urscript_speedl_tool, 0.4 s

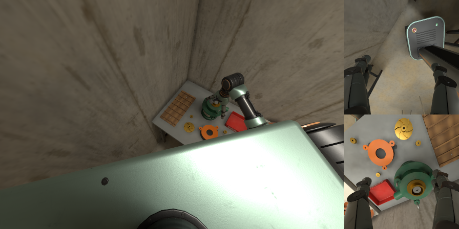R 274 639 359, 0 100 0, -46 0 89, 126, tips 0 -76 146, 12 74 147, -12 74 147. L -272 813 -107, 0 100 0, 100 0 -4, 126, tips 0 75 146, 12 -74 147, -12 -74 147. Base. Camera 867, 0 90 44, 100 0 0

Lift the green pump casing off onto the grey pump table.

speedl(in_tool([-0.143, 0.094, 0.038, 0.00, 0.00, 0.00]), a=5) # right
rq_move(0) # right
set_thumb([0.000, 0.000, 0.000]) # right
set_index([0.000, 0.000, 0.000]) # right
set_middle([0.000, 0.000, 0.000]) # right
speedl(in_tool([0.001, 0.000, 0.000, 0.00, 0.00, 0.00]), a=5) # left
rq_move(0) # left
set_thumb([0.000, 0.000, 0.000]) # left
set_index([0.000, 0.000, 0.000]) # left
set_middle([0.000, 0.000, 0.000]) # left
set_base([0.000, 0.000, 0.000])
